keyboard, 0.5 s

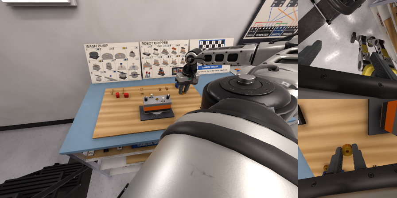R 203 388 455, 0 100 1, -97 0 -23, 22. L -423 115 -207, 0 100 0, 63 0 77, 110. Base. Head -51 45. Camera 503, 0 70 71, 100 0 0

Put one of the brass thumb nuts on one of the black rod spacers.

R> a83 r65 s55 q29 x22
